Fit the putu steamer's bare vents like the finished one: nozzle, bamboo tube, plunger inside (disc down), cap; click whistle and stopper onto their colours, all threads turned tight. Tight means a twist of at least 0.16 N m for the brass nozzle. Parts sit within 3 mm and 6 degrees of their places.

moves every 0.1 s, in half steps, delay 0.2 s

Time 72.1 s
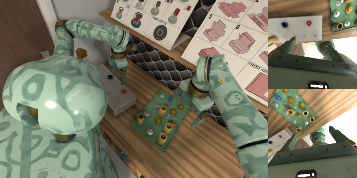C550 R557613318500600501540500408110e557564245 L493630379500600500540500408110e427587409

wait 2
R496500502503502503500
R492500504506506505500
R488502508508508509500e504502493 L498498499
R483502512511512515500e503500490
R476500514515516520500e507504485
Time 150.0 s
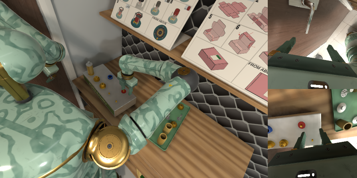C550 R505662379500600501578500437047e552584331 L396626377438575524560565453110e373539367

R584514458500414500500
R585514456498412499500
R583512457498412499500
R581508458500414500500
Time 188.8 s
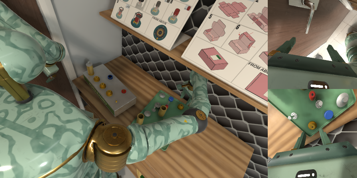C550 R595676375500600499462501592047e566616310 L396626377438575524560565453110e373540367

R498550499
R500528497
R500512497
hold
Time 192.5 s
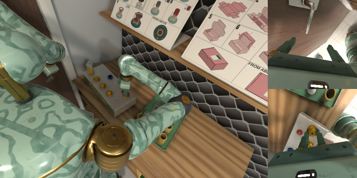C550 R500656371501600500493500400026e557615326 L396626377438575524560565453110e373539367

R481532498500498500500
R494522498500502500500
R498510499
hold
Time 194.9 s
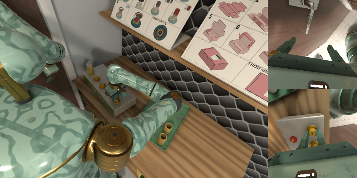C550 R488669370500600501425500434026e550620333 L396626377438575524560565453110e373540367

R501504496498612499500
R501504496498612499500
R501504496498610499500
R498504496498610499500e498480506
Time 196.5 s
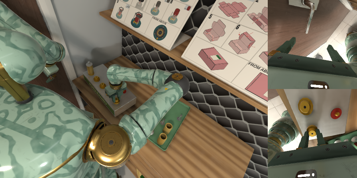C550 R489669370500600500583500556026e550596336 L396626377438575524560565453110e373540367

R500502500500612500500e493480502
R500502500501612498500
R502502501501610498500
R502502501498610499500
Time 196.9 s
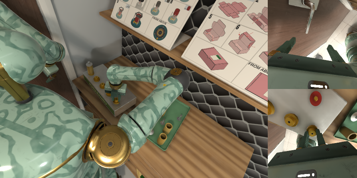C550 R488669370499600500594501467026e548589337 L396626377438575524560565453110e373539367

R503502500498610499500
R503502500500614497500
R503502500500604497500
R503502500500566497500
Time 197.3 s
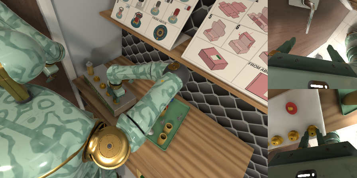C550 R488670370499600501540501408026e545582337 L396626377438575524560565453110e373540367

hold
hold
hold
R500500500500500500500
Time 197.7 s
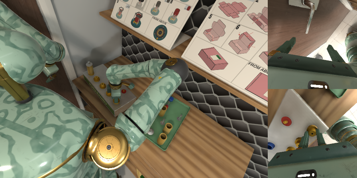C550 R488670370499600501512501401026e543580338 L396626377438575524560565453110e373540367

hold
hold
hold
R500498500
hold
hold
hold
R500500500500500500521
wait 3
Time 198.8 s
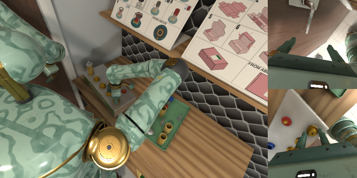C550 R488670370499600501512501401047e543580338 L396626377438575524560565453110e373539367

R500498497500490500500
R501500498498450499500
R504500498498412499500
R503500497500394500500
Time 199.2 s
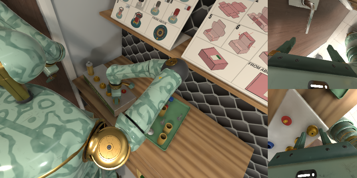C550 R488669370499600501519501402047e543580338 L396626377438575524560565453110e373540367

R501498498500390503500
R498498499499390502500
R498498499500392500500
R500498500500392500500
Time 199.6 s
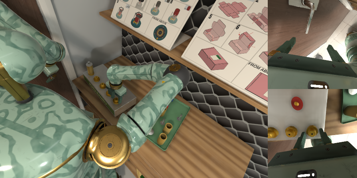C550 R489669370499600500583501444047e546586337 L396626377438575524560565453110e373540367

R500498500500392500500
R500500500499392502500
R498500499499390502500
R498500499502390501500
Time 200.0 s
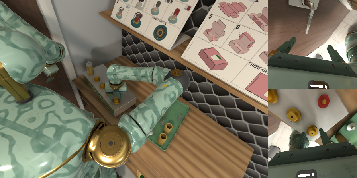C550 R488669370500600499595500531047e549593336 L396626377438575524560565453110e373540367

R500500497502392501500
R501500498500392500500
R500500500500390500500
R500500500500392500500
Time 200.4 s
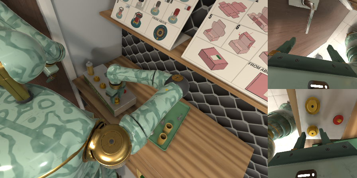C550 R488669370500600500552500586047e550597336 L396626377438575524560565453110e373540367

R498500499499392502500
R498500499499392502500
R500500500502390501500
R500500500502390501500e502534494
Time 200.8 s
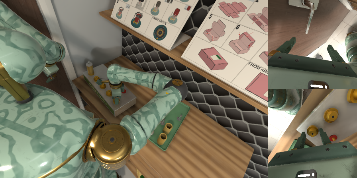C550 R488669370500600499474501597047e551603335 L396626377438575524560565453110e373540367

R498500499500390500500
R498500499500392500500
R500500500500402500500
R500500500500440500500
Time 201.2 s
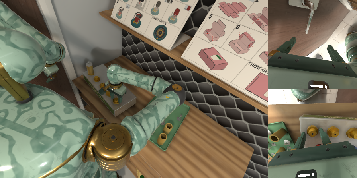C550 R488669370500600500412501547047e551609334 L396626377438575524560565453110e373539367

hold
hold
R500500497500500500460
R501500498500500500460
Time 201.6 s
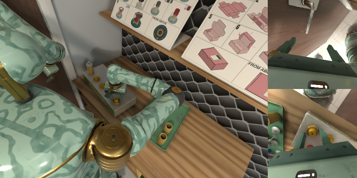C550 R488670370501600500401501512047e551613334 L396626377438575524560565453110e373539367

R500500500500500500473
hold
hold
R500500500500530500500
R500500500500572500500
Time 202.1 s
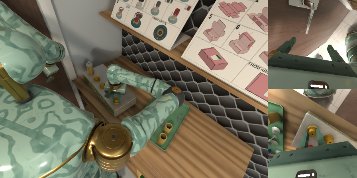C550 R489670370501600500401501512027e551613334 L396626377438575524560565453110e373539367

R500500500500600500500
R500500500500608500500
R501500498501608498500
R501500498501608498500
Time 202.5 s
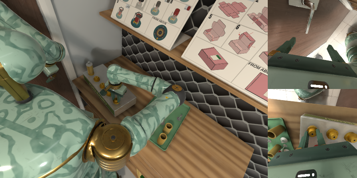C550 R488670370500600500422500562027e551608334 L396626377438575524560565453110e373539367

R501500498500608497500
R501500498500610497500
R501500498500610500500e499480502
R501500498500610500500
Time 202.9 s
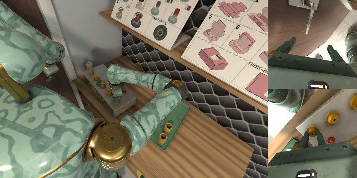C550 R488670370500600500481500598027e551603335 L396626377438575524560565453110e373539367

R501500498500608497500
R501500498500610497500
R501500498500608497500
R501500498500608497500
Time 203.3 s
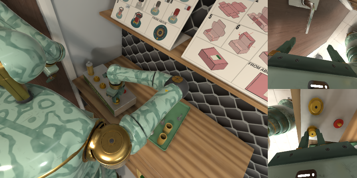C550 R488670370500600500566500575027e550597336 L396626377438575524560565453110e373540367

R503500497500610497500
R501500496500610497500
R500500497500610497500
R500500497500608497500
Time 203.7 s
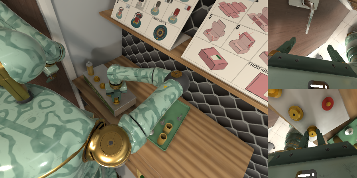C550 R488670370499600500600501503027e548591336 L396626377438575524560565453110e373540367

R500500497500608497500
R500500497500608497500
R500500497498610499500e486472504
R500500497498608499500
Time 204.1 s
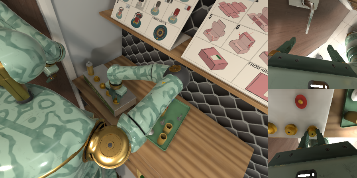C550 R488670370499600501571501430027e546584337 L396626377438575524560565453110e373540367

R501500498498580499500
R501500498498536499500
hold
hold
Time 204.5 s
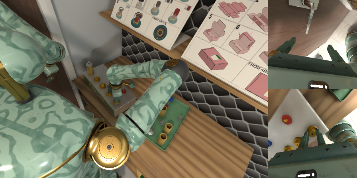C550 R488670370499600501516501401027e544580338 L396626377438575524560565453110e373540367

R501500498498500499521
hold
hold
R498498499
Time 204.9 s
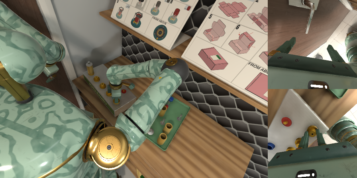C550 R488670370499600501512501401027e543580338 L396626377438575524560565453110e373540367

R498498499498490499500
R498498499500452500500
R500498500499414502500
R500498500499396502500
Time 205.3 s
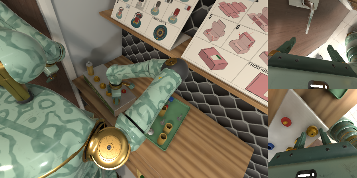C550 R488670370500600500519500402048e544581338 L396626377438575524560565453110e373540367

R500498500500396500500
R498498499502394501500
R498500499500394503500
R501500498499394502500
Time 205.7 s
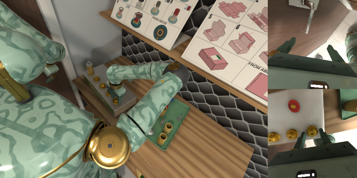C550 R488670370500600500575500434048e546585337 L396626377438575524560565453110e373540367

R501500498500396500500
R498500499500396500500
R498500499500394500500
R500500500500392500500
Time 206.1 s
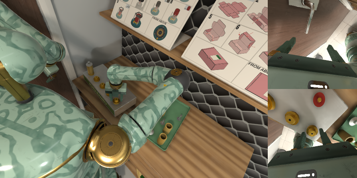C550 R489670370499600500600501507048e548591336 L396626377438575524560565453110e373540367

R500500500499394502500e505534497
R498500499499394502500
R498500499502394501500
R501500498502394501500
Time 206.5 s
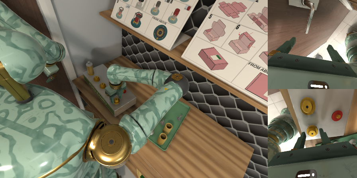C550 R488670370500600499565501576048e550598336 L396626377438575524560565453110e373540367

R500500500500394500500
R498500499500394500500
R498500499499396502500
R500500500499394502500
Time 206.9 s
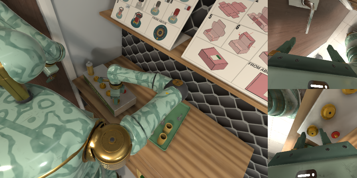C550 R489670370500600500491500600048e551603335 L396626377438575524560565453110e373539367

R500500500502394501500
R498500499502394501500
R498498499500404500500
R500498500500442500500
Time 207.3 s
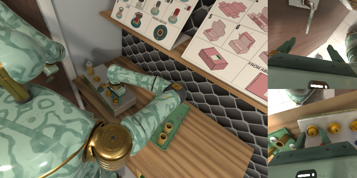C550 R489670370500600500424500564048e551609334 L396626377438575524560565453110e373539367

R500500500
R501500498500498500500
hold
R498500499500500500460
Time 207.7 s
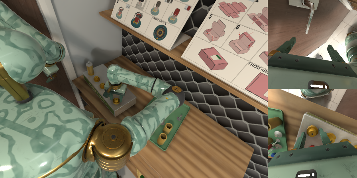C550 R489670370500600500403500524048e551612334 L396626377438575524560565453110e373539367

R498500499500500500460
R500498500500500500461
R500498500
R500498500500510500500
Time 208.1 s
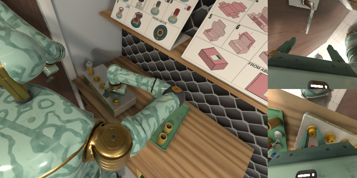C550 R488670370500600500403500524027e551612334 L396626377438575524560565453110e373539367

R500498500500550500500
R500498500501588498500
R500498500501602498500e500480503
R501498498501604498500
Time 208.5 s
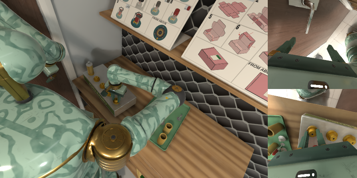C550 R488670370500600500412500547026e551611334 L396626377438575524560565453110e373539367

R501498498500606497500
R501498498500606497500
R501498498498604499500
R501498498498604499500
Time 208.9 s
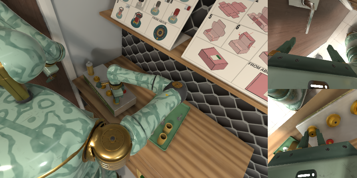C550 R488670370500600500471500596026e551606335 L396626377438575524560565453110e373539367

R501498498500606497500
R501498498500608497500
R503498497498606499500
R503498497498606499500
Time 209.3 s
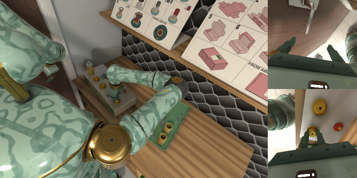C550 R488670370500600500547500588026e550600335 L396626377438575524560565453110e373539367

R503498497498606499500
R501498496498604499500
R501498496500606497500
R501498496500606497500
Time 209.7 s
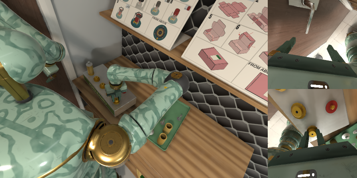C550 R488670370499600500598501519026e549593336 L396626377438575524560565453110e373539367

R501498496498606499500e493476502
R501498496498606499500
R501498496498606499500
R500498497498606499500
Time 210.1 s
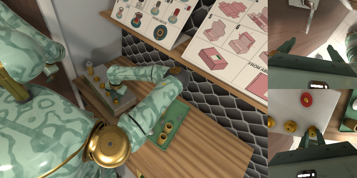C550 R488670370499600501588501452026e547589337 L396626377438575524560565453110e373539367

R500498497500606497500
R500498497500594497500
R500498497498558499500
hold
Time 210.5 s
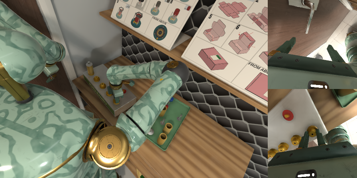C550 R488670370500600501521501402026e544581338 L396626377438575524560565453110e373540367

R500498497498504499500
hold
hold
R500498497499500502521
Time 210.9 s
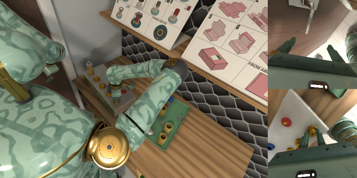C550 R488670370500600501512501401026e543580338 L396626377438575524560565453110e373540367

hold
hold
hold
R500500500498490499500
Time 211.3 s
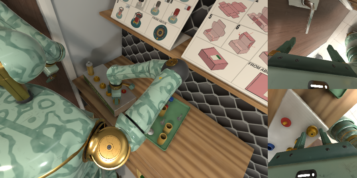C550 R488670370499600501512501401047e544580338 L396626377438575524560565453110e373540367

R500498500500452500500
R500498500500414500500
R500498500500398500500
R500498500500394500500
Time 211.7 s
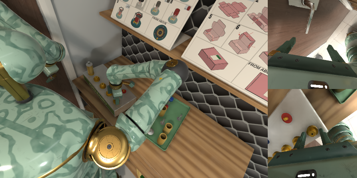C550 R488670370500600500535500406047e544581338 L396626377438575524560565453110e373540367

R498500499499392502500
R500500497499394502500
R501500498500396503500
R500500500502394501500
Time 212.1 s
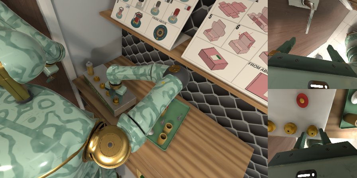C550 R488670370500600500595500468047e547589337 L396626377438575524560565453110e373540367

R498500499500392500500
R498500499500394500500
R500500500500394500500e508534496
R500500500500394500500
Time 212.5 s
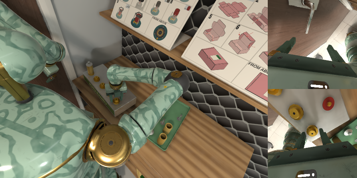C550 R488670370500600500593500536047e549593336 L396626377438575524560565453110e373540367

R500500500499394502500
R498500499499394502500
R500500497500394500500
R500500497502394501500
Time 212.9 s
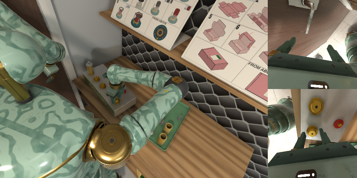C550 R489670370500600499540501592047e550600336 L396626377438575524560565453110e373540367

R500498500500394503500
R500500500500394500500
R500500500500394500500
R498500499500394500500
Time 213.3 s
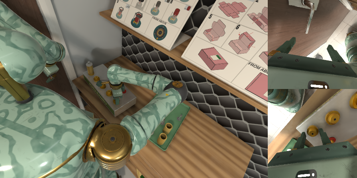C550 R489670370500600500463500593047e551605335 L396626377438575524560565453110e373540367

R498500499500396500500
R498500499502404501500
R500498500500442503500
R500498500500482500500
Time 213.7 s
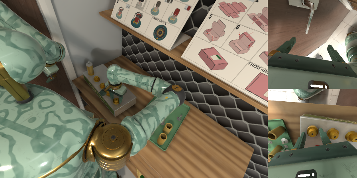C550 R488670370501600500408501540047e551610334 L396626377438575524560565453110e373540367

hold
R498500499500500500500
hold
hold
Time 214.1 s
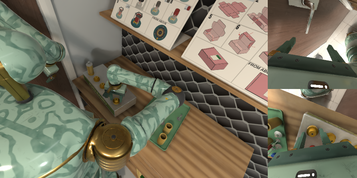C550 R488670370500600500403500524047e551612334 L396626377438575524560565453110e373540367

R501498498500502500460
R500498500500500500460
R500500500500500500468
hold
R500500500500510500500
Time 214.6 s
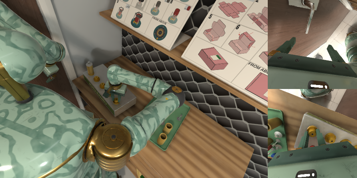C550 R488670370500600500403500524026e551612334 L396626377438575524560565453110e373540367

R500500500500548500500
R500500500501588498500
R500500500501604498500
R500500500500606497500
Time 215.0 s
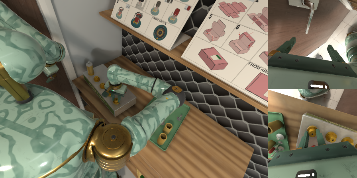C550 R488670370500600500412500547026e551610334 L396626377438575524560565453110e373540367

R501500498498606499500e497480503
R501500498498608499500
R501500498498608499500
R501500498500608497500
